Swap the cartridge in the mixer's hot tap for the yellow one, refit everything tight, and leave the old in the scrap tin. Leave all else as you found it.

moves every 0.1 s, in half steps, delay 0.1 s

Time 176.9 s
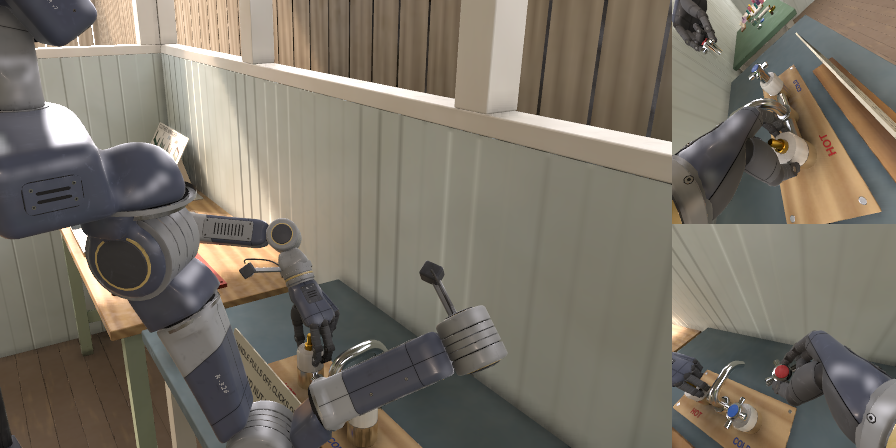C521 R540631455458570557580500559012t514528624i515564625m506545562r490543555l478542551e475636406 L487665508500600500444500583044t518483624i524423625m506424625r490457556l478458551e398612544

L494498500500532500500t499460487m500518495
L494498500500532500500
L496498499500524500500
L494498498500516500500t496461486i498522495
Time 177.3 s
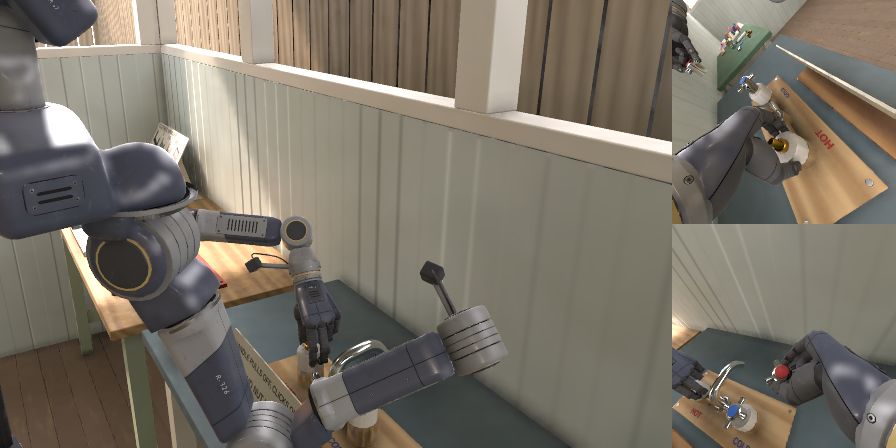C521 R540631455458570557580500559012t514528624i515564625m506545562r490543555l478542551e475636406 L487665508500600500464500593044t520482624i523422625m505424625r490457556l478458551e404610543

L494498500500494500500
hold
Lt493461486
hold
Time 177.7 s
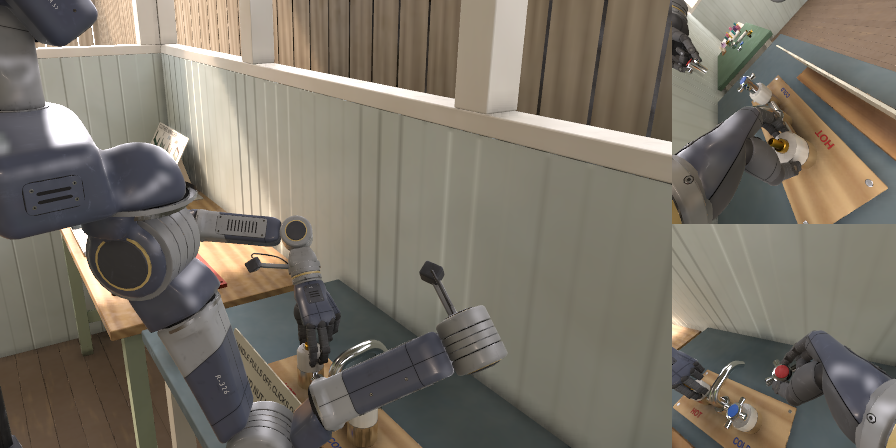C521 R540631455458570557580500559012t514528624i515564625m506545562r490543555l478542551e475636406 L487665508500600500462500592044t519482624i523422625m505424625r490457556l478458551e404610542

hold
L497498500500512500500
L497498500500522500500t493461486m501518494
L496498499500526500500
L496498499500526500500t490461486
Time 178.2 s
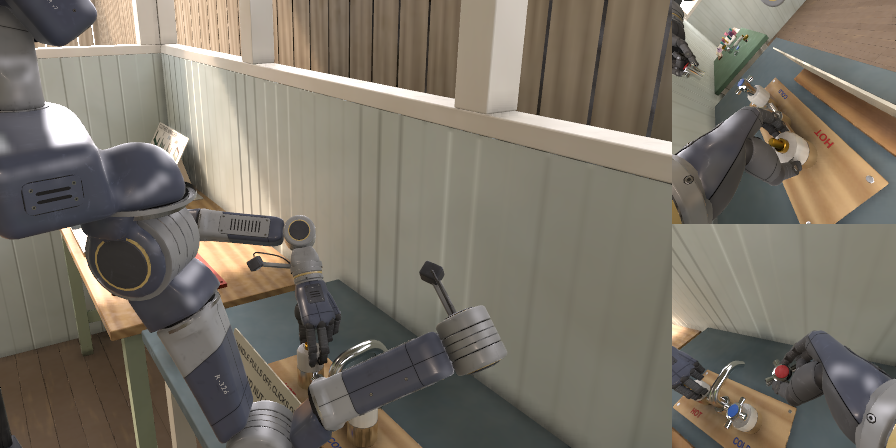C521 R540631455458570557580500559012t514528624i515564625m506545562r490543555l478542551e475636406 L487665508500600500468500595044t521482624i523422625m505424625r490457556l478458551e406609542

L497498500500496500500
Lt486461486
L494498500
hold
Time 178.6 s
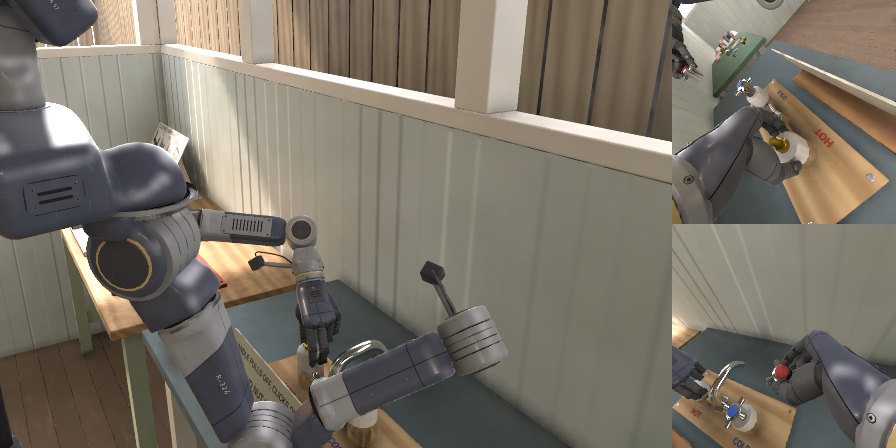C521 R540631455458570557580500560012t514528624i515564625m506545562r490543555l478542551e475636406 L487665508500600500468500595044t520482624i523422625m505424625r490457556l478458551e406609541

Lt488461485i499522495
Lt490472492i500516498m501513497
Lt496492499i500505500m501504500
Lt500501500i500499500m500499500
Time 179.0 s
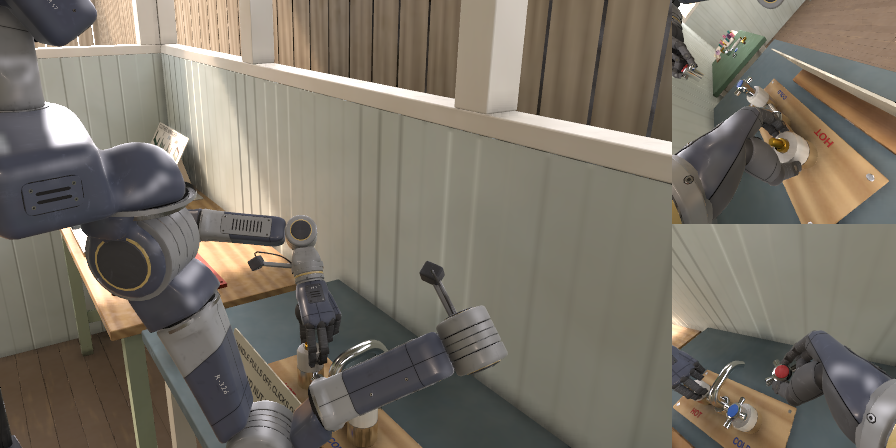C521 R540631455458570557580500559012t514528624i515564625m506545562r490543555l478542551e475636406 L487665508500600500468500595044t520482624i523421625m505424625r490457556l478458551e406609541

Lt500502500i499498500m500498500
Lt499503500i500497500m500497500
Lt499504500i500496500m500496500
Lt497512500i500490500m501488500r500501502l500501501
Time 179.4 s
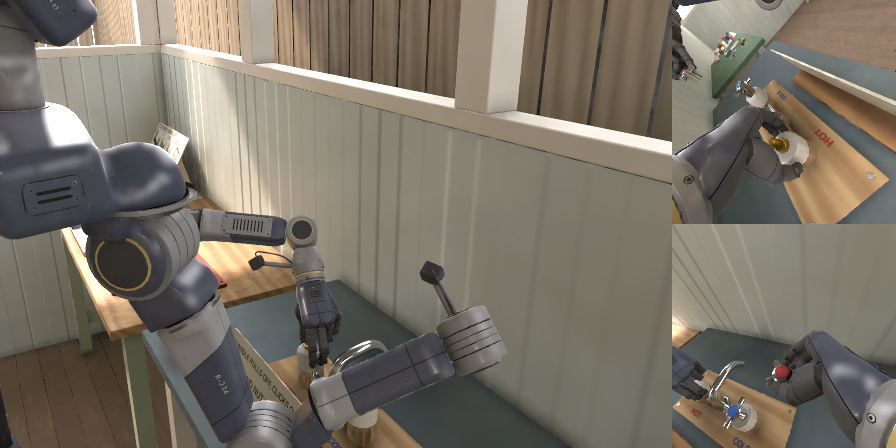C521 R540631455458570557580500559012t514528624i515564625m506545562r490543555l478542551e475636406 L487665508500600500470500595051t520486625i523418625m505421625r490457556l478458551e406609541

Lt496509500i500493500m501491500r500502506l501502505
Lt496505500i501498500m501496500r500502504l500502504
Lt497500500r500501506l501501506
L497496500498498499500t498494500i501504500m501505500r500501506l501501505
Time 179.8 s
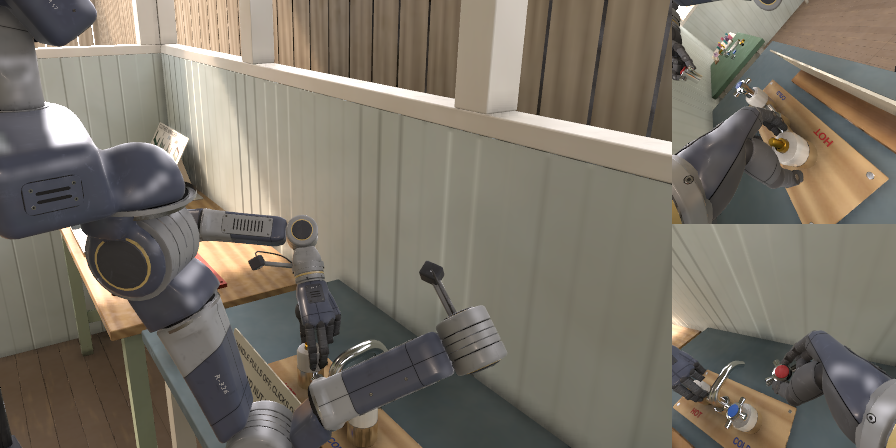C521 R540631455458570557580500559012t514528624i515564625m506545562r490543555l478542551e475636406 L487665508500600500470500595068t516495625i523412626m506412625r490459560l478460555e407609541

L497484500496492499500t499488500i500511500m501512500
L496470502491486498500i500511500m500512500
L496456502488480495500t500490500i500512500m500512500
L496446502485474496500t500499500i500501500m500501500
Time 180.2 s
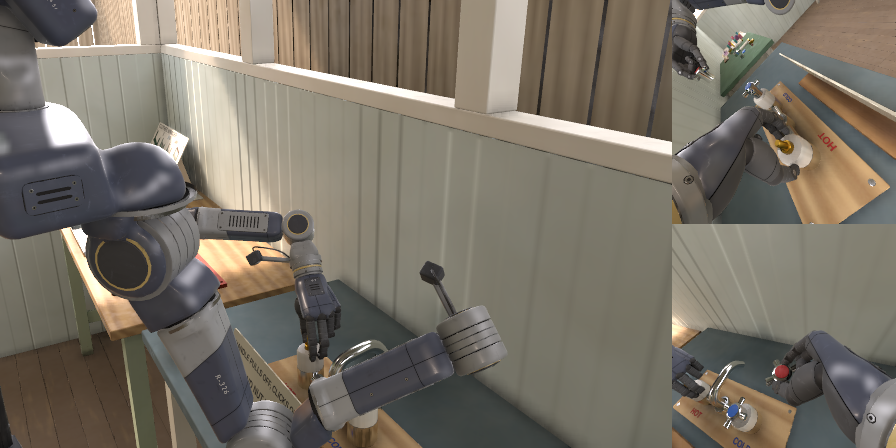C521 R540631455458570557580500559012t514528624i515564625m506545562r490543555l478542551e475636406 L487661508501600496463505593047t515485625i524422626m506423626r490460566l479461560e404610542

L496442502483472496500t501484497i499508498m500508497r500500498l500500499e466502516
R495498503 L495440503483472496500t503469490i498516496m499516494r500500497l500500497
R482500516500494500500 L493442505483472496500t500497500i500505500m500504500r500500501l500500501
R466502531500488500500 L493446512483470496500t500500501i500500501m500500501r500500501l500500501
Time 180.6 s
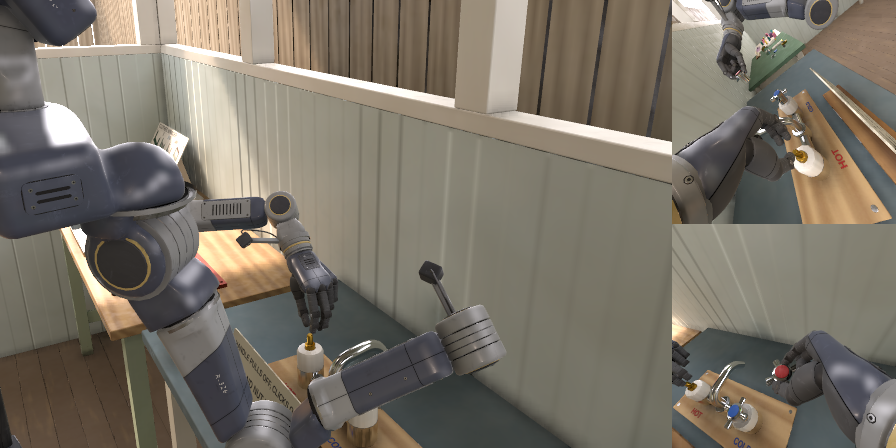C521 R539631456457570557580500560012t514528624i515564625m506545562r490543555l478542551e475636406 L487648509507598484444517581010t517462620i523436623m506437622r490460564l479461558e397611546

R450504550500482500500 L489456525483470496500t498514504i501495502m500493503r500500502
R439506564500476500500 L485468537481472495500
R431506570500474500500t506538483 L481478547481472495500
R430506571500474500500 L479484556483470496500e453518497
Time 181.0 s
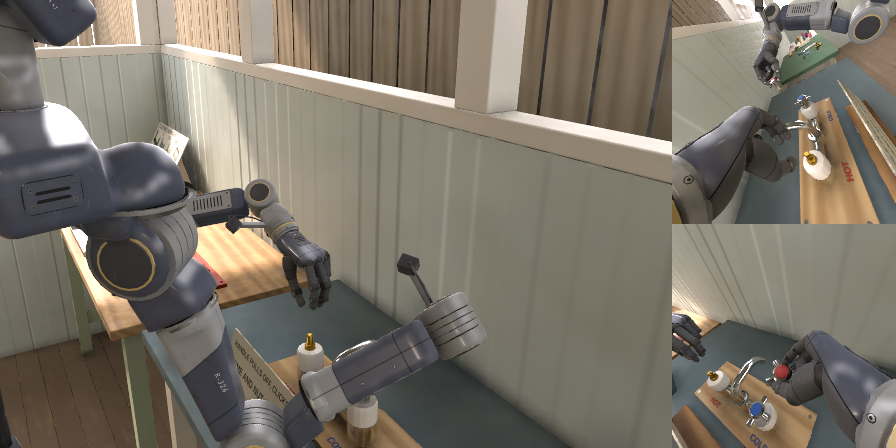C521 R528632468449571549570500572012t514528624i515564625m506545562r490543555l478542551e473637408 L485639515515595473429530563028t515474624i524431625m506431625r490460566l478461559e387615546

R431506570501474498500 L478486557483470496500e454516495
R431506570501474498500 L479486556483472496500
R429508569500474500500 L479486556483472496500
R429508569500474500500 L481486557483470496500
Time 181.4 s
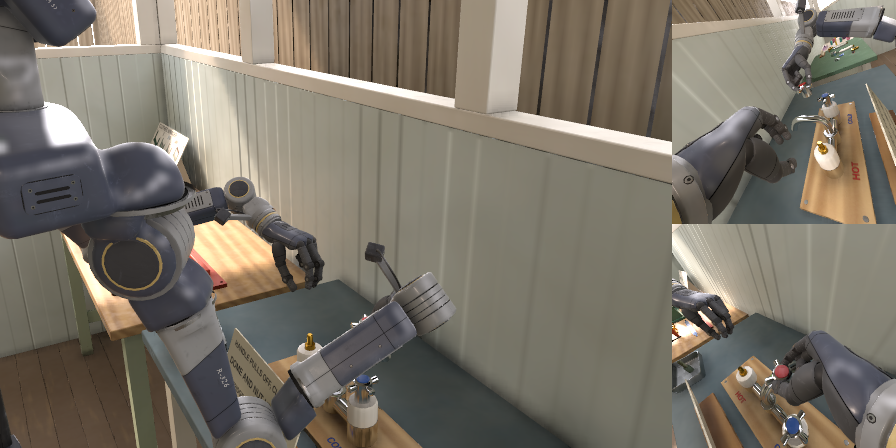C521 R512634483440571538554500584012t515528624i515564625m506545562r490543555l478542551e470639412 L481636527525590465418539541030t515475624i524431625m506430625r490460566l478461559e376619544

R431508570500474500500 L481486557483470496500
R431506570500474500500 L479486556483472496500
R434506570500474500500 L479486556483472496500e472510487
R436510564502476501500 L481488554484472497500e473508488
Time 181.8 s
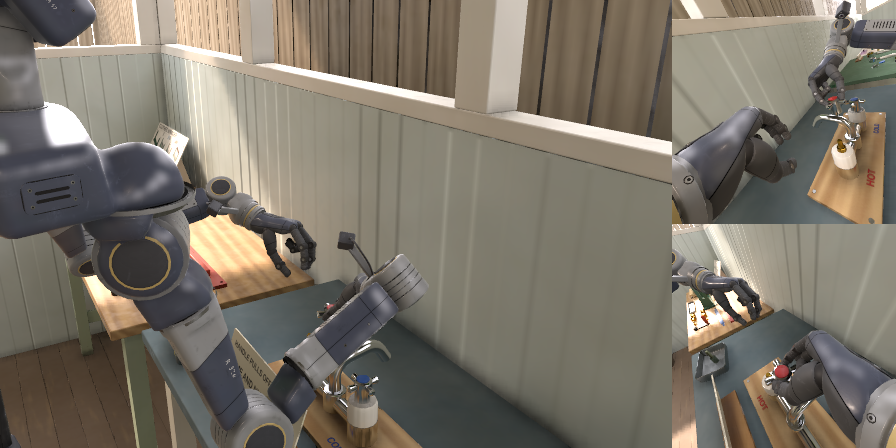C521 R496636499434571525535500594012t515528624i515564625m506545562r490543555l478542551e470638416 L478633540537584460413546515030t515475624i524431625m506430625r490460566l478461559e369623540

R450522550502482501500 L482488550485472496500e478510486
R467532530500488500500 L483488546485474496500
R485536511 L486490532490482497500
R496532502 L492494519494488498500
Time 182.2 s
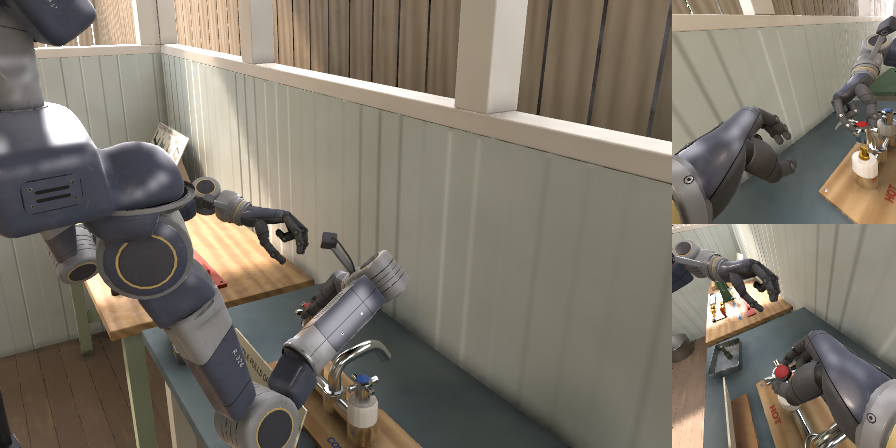C521 R487642509431571516523501597012t515528624i515564625m506545562r490543555l478542551e472637420 L474630552548578459413549492030t515475624i524431625m506430625r490460566l478461559e363626537

R500518497 L496496507497494500500
hold
hold
R500498497
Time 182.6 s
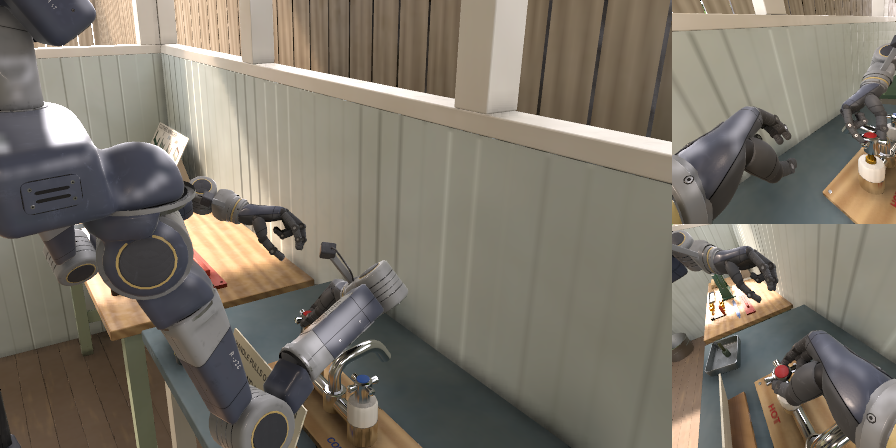C521 R487646509431570516523500597012t515528624i515564625m506545562r490543555l478542551e470638420 L474629553549577459414549488030t515476624i524431625m506430625r490460566l478461559e363626536

hold
hold
R501498496
L501498496
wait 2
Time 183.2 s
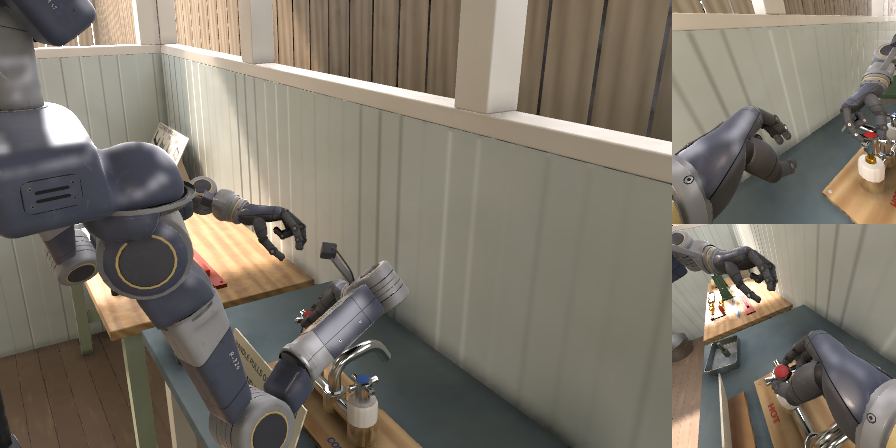C521 R487646508431571516523500597012t515528624i515564625m506545562r490543555l478542551e470638420 L474629553549577459414549488030t515475624i524431625m506430625r490460566l478461559e363626536

hold
R500502497
R498504496
R497508497
R498508499 L498500496
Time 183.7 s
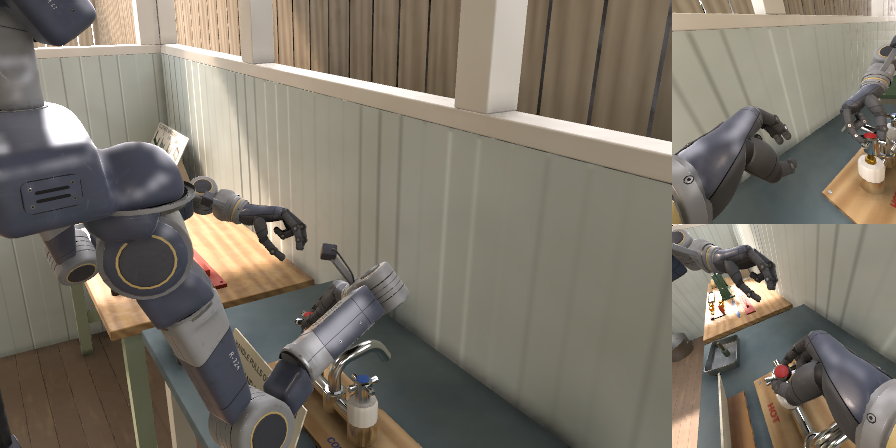C521 R487646508431570516523500597012t515528624i515564625m506545562r490543555l478542551e470638420 L474629553549577459414549488030t515476624i524431625m506430625r490460566l478461559e363626536

R498508499
R500508497
R500510497
R500510497
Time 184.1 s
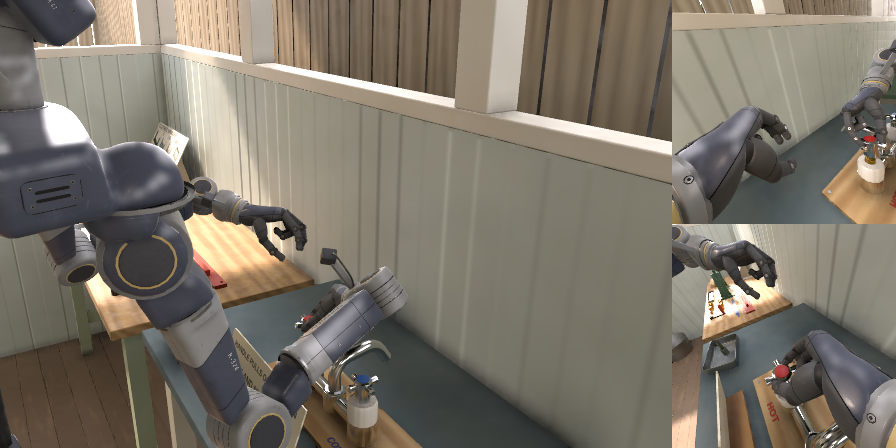C521 R487648508431570516523500597012t515528624i515564625m506545562r490543555l478542551e469638419 L474630553549577459414549488030t515475624i524431625m506430625r490460566l478461559e363626536

R498508499
R498508499t504538483
R497510497 L498498499
R497510497
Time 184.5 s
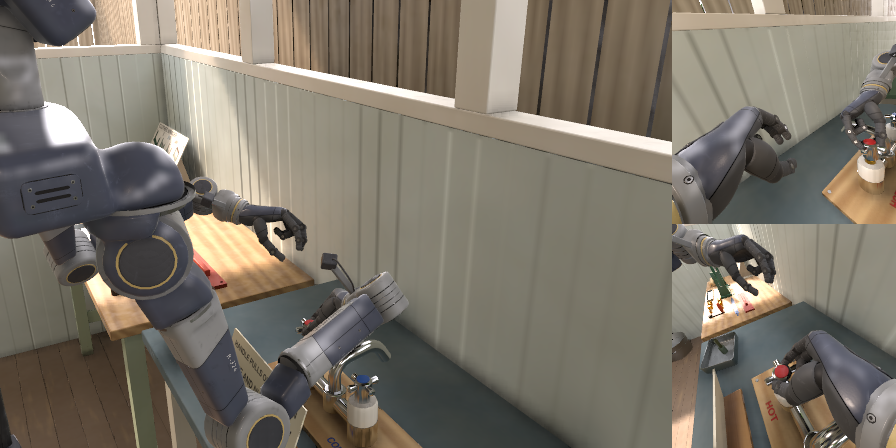C521 R487651508431570516523500597012t515528624i515564625m506545562r490543555l478542551e469639419 L474630553549577459414549488030t515475624i524431625m506430625r490460566l478461559e363626536

R498508499
R498508499
R497508497
hold
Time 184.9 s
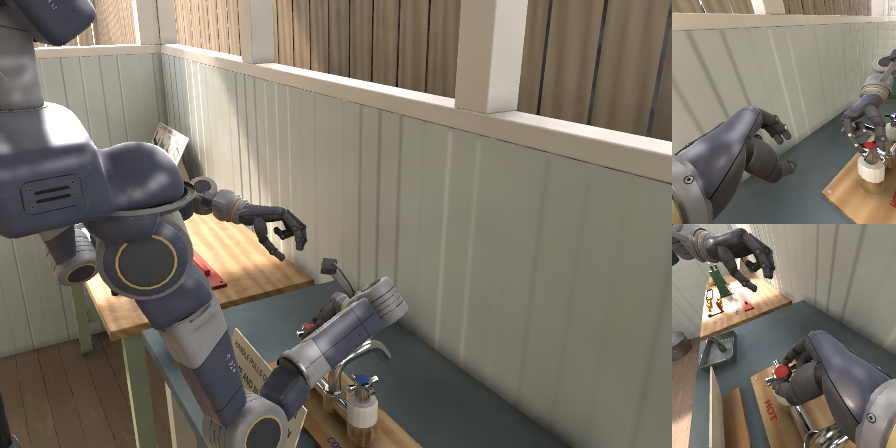C521 R487653508431571516523500597012t514528624i515564625m506545562r490543555l478542551e468639419 L474629553549577459414549488030t515475624i524431625m506430625r490460566l478461559e363626536

hold
R498498499
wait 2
R497498500
hold
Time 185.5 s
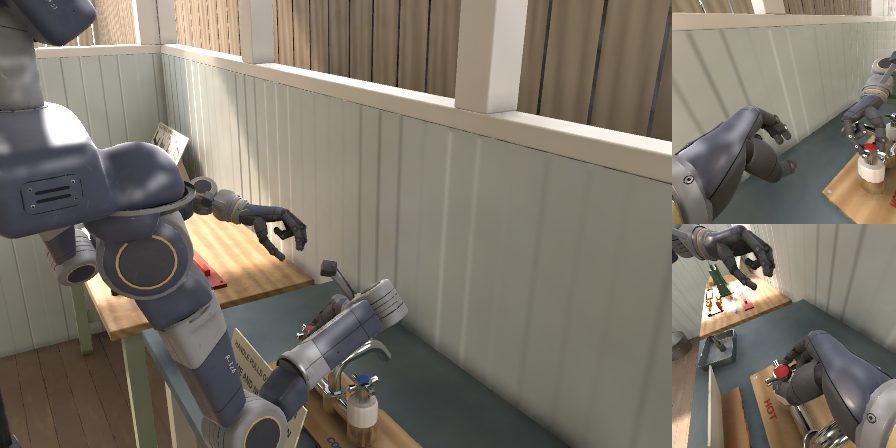C521 R487654508431571516523500597012t514528624i515564625m506545562r490543555l478542551e468639419 L474630553549577459414549488030t515475624i524431625m506430625r490460566l478461559e363626536

hold
R498504499
R498510499
R498512499
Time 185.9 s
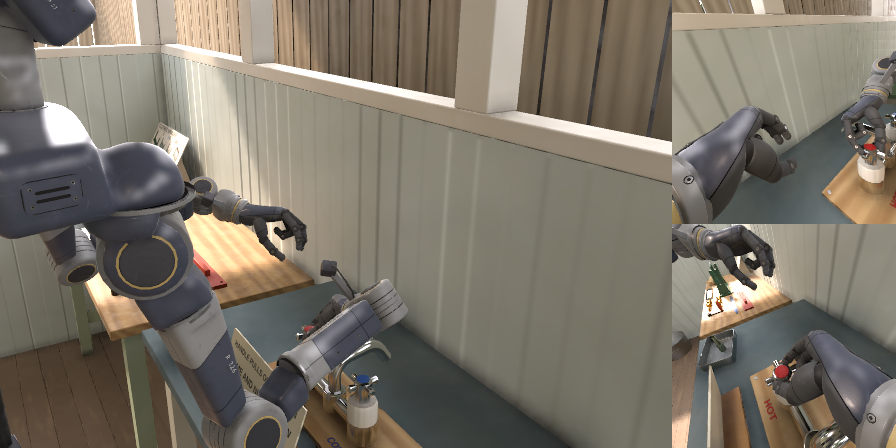C521 R487654508431571516523500597012t514528624i515564625m506545562r490543555l478542551e468639419 L474629553549577459414549488030t515476624i524431625m506430625r490460566l478461559e363626536

R498518499
R498522499
R498526499
R498530499t504540482i506465482
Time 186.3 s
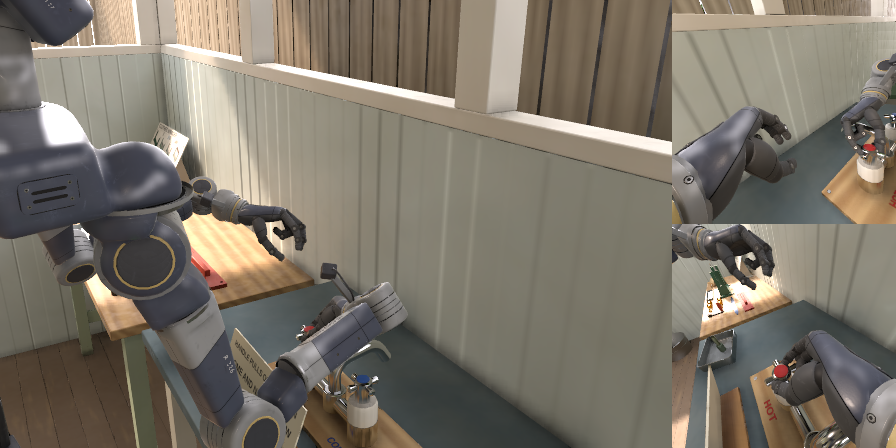C521 R487655508431570517523499597012t516527624i516563624m506545562r490543555l478542551e468639419 L474629553549577459414549488030t515475624i524431625m506430625r490460566l478461559e363626536

R498532499
R500530497
R498534496
R500536497
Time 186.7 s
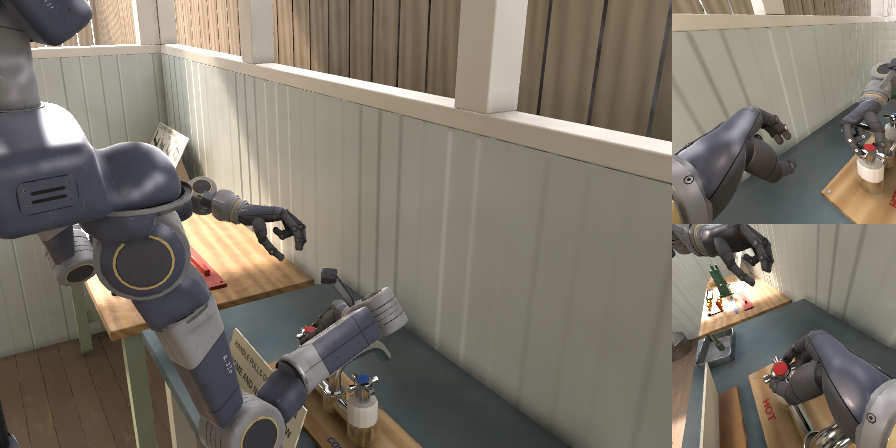C521 R487657509431570517523499597011t520527624i517562624m506546562r490543555l478542551e467639419 L474629553549577459414549488030t515476624i524431625m506430625r490460566l478461559e363626536

R500540497
hold
hold
R497514497t498531488i502474488
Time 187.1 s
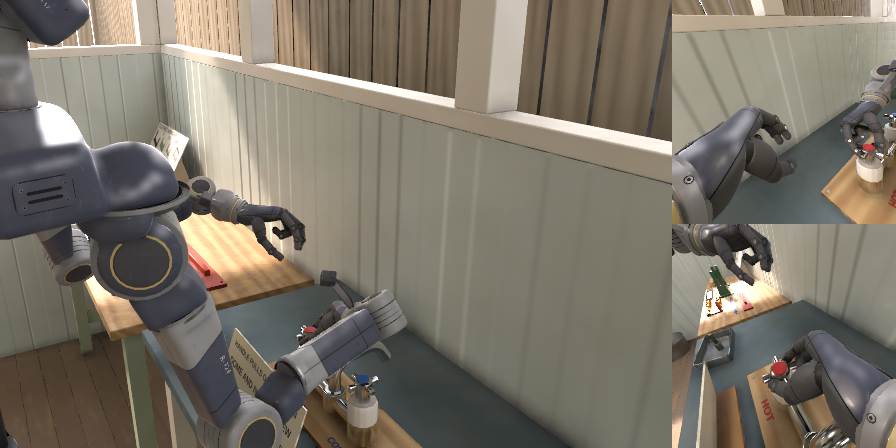C521 R487657509432571518523497597012t522527624i518561624m506546561r490543555l478542551e467639419 L473629553550577459414549488030t515475624i524431625m506430625r490460566l478461559e363626536

R497494497t499511497i500491497e505500494
R497490497t500499500i499500500
R497488497t501498500i499502500
R502474494t502498500i500503500m500501499
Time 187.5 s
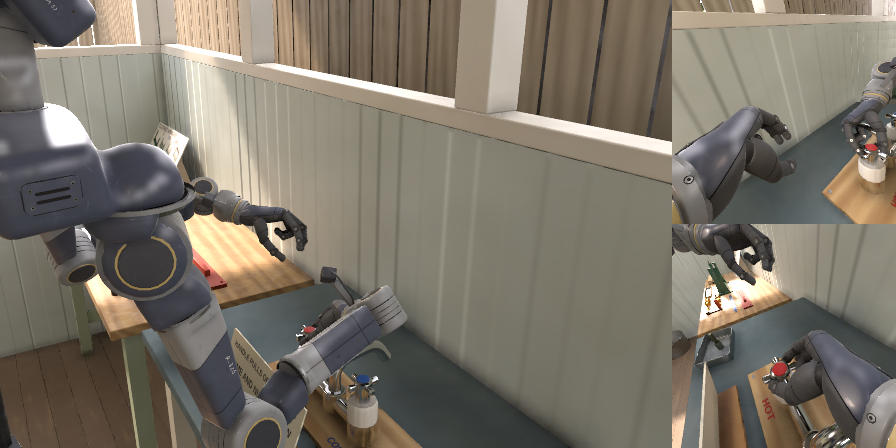C521 R487657509431571516523500597014t520525625i518562624m506546562r490543555l478542551e468639418 L475630553549577459414549488030t515475624i524431625m506430625r490460566l478461559e363626536

R506458492t502498500i500503500
R509448495t499491499i500511500m500499505r500499504l500498503
R517442499t496492499i499514500m500499506l501497505
R531444510t495495500i498509501m500498508r500498506l500499503
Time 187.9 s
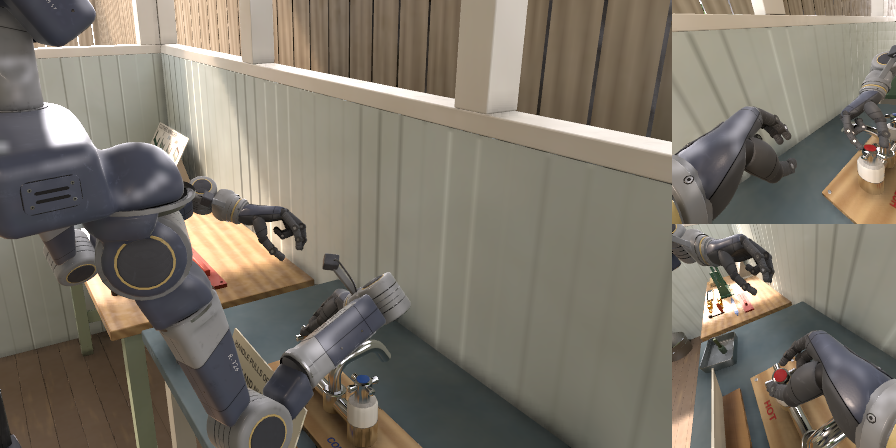C521 R488649508431571516523500597022t521520624i517569625m506546563r490542556l478542551e470638419 L474629553549577459414549488030t515475624i524431625m506430625r490460566l478461559e363626536

R543452520i498502500m500500506r500499503l500499505
R555464534t498501500m500499505
R564472546t499501500m500499504r500500502l501499504
R565476547
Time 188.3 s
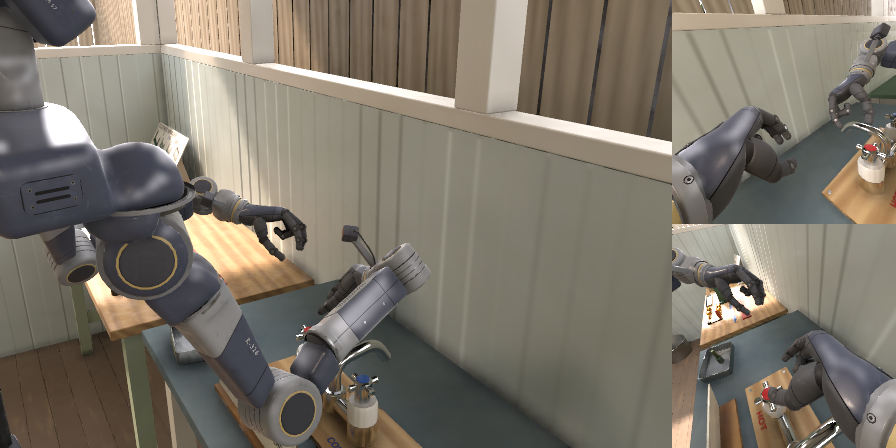C521 R498638513431570516523501597030t516515624i515578625m506544572r490541562l478539557e481632425 L474629553549577459414549488030t515475624i524431625m506430625r490460566l478461559e363626536

R557478540r500500502
R542484530r500500502
R527490520r500500502
R512494507
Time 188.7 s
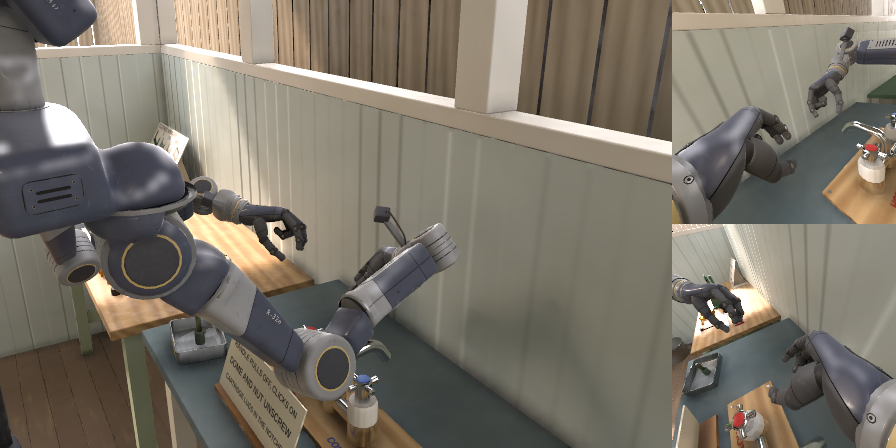C521 R511634522431570516523501597029t516516624i515577625m506543574r490541564l479539559e492621433 L474630553549577459414549488030t515475624i524431625m506430625r490460566l478461559e363626536

Rr500500501
R498500496501500498500
hold
hold
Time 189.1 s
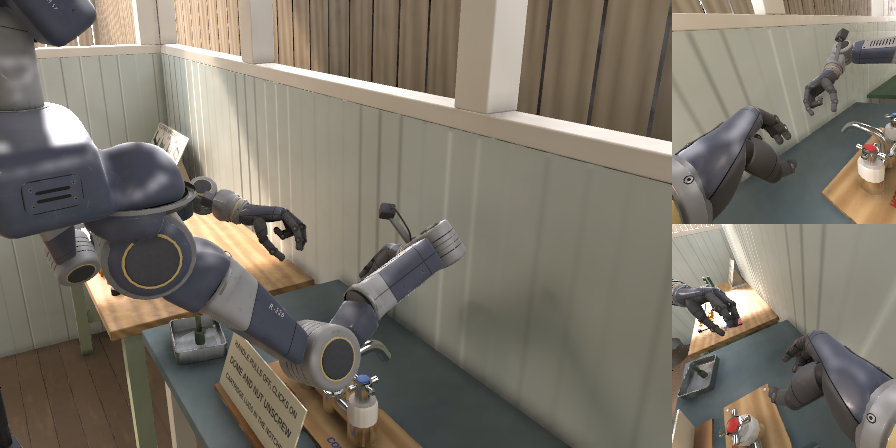C521 R512633523431571516523500597029t516516624i515577625m506543574r490541566l479539560e493620435 L474629553549577459414549488030t515475624i524431625m506430625r490460566l478461559e363626536

hold
R498498499
hold
hold
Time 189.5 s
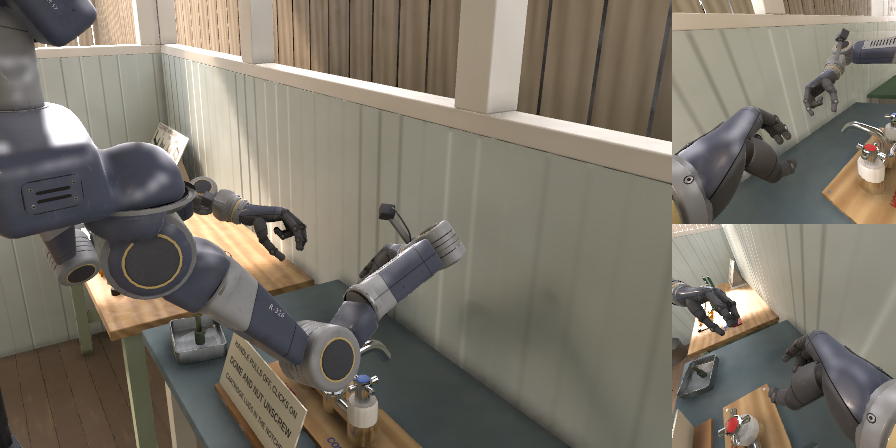C521 R513633523431571516523500597029t516516624i515577625m506543574r490541566l479539560e493620435 L474630553549577459414549488030t515475624i524431625m506430625r490460566l478461559e363626536

hold
hold
hold
hold
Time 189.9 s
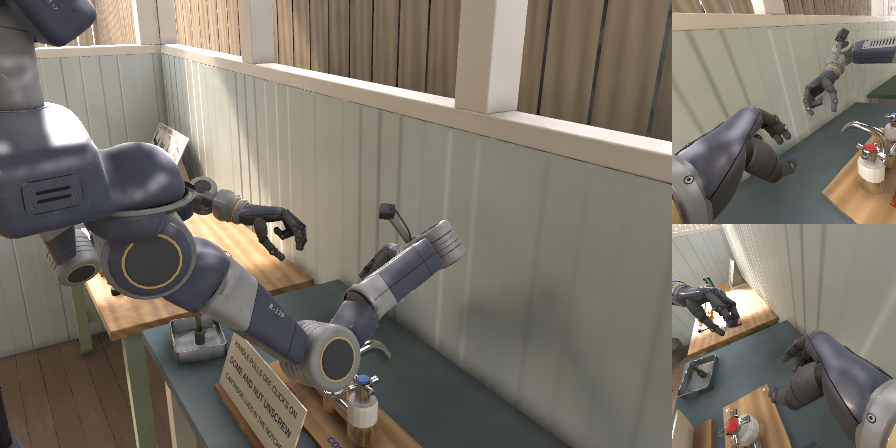C521 R512633524431571516523500597029t516516624i515577625m506543574r490541566l479539560e493620435 L474629553549577459414549488030t515476624i524431625m506430625r490460566l478461559e363626536

done
